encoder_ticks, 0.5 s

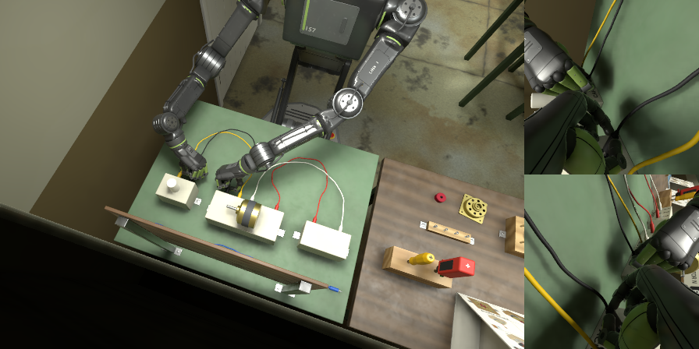R joints 42 26 -13 58 68 -74 -113, 630 -290 31, 57 -2 -82, -6 100 -7, 1, tips 19 34 107, 19 56 108, 7 45 64, -11 43 57, -22 41 52. L joints 68 -13 -80 32 77 -34 -67, 632 -160 31, 56 3 -83, 5 100 8, 1, tips 21 -34 107, 19 -56 107, 6 -45 64, -10 -43 57, -21 -42 51. Torso joints 447. Base. Camera 925 47 1057, -36 -10 -93, -32 95 2
2524,2349,1902,2711,2817,1206,759,1,19,34,107,19,56,108,7,45,64,-11,43,57,-22,41,52,2818,1902,1133,2411,2921,1656,1289,1,21,-34,107,19,-56,107,6,-45,64,-10,-43,57,-21,-42,51,447,0,0,2048

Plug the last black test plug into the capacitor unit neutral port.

2512,2350,1917,2723,2834,1227,719,0,20,57,91,24,34,93,7,45,63,-10,43,56,-22,42,51,2814,1935,1111,2472,2871,1694,1329,0,21,-58,92,24,-36,93,6,-45,64,-11,-43,56,-21,-42,51,448,0,0,2048
